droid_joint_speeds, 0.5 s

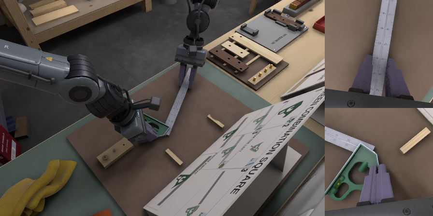R joints 93 27 -124 92 -30 -1 -84, 553 -57 40, 24 40 -88, 86 -50 0, 2. L joints 90 51 -121 110 -35 -6 -100, 468 177 28, 20 -39 -90, -89 -46 0, 25. Torso joints 623. Base. Camera 850 -277 622, -47 42 -78, 68 73 -1

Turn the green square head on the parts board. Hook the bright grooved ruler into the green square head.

[0.00, 0.00, 0.00, 0.00, 0.00, 0.00, 0.00, 1.00, 0.02, -0.16, 0.01, -0.33, -0.03, 0.35, -0.32, 1.00, 0.000, 0.000, 0.000, 0.000]
